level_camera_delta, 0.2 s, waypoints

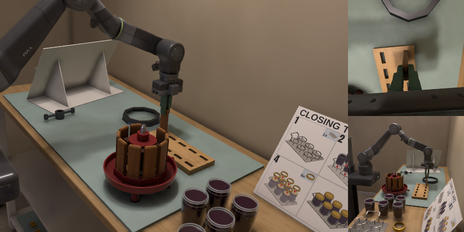R 15 478 1121, 0 100 1, 75 0 66, 9. Base. Camera 600, 4 40 91, 99 -10 0

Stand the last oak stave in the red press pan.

R501496500500500500491 B500500500
